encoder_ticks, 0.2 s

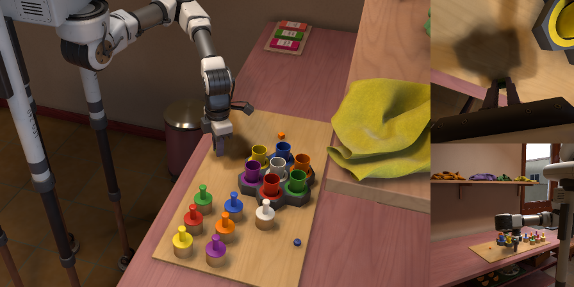R joints -77 91 104 135 101 79 84, 568 62 25, 1 1 -100, 61 -79 0, 16. Torso joints 664. Base. Camera 895 -938 888, -25 74 -62, 95 32 0
1169,3079,3236,3585,3192,2952,3001,16,664,0,0,2048

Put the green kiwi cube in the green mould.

1168,3081,3233,3586,3189,2953,3001,15,664,0,0,2048
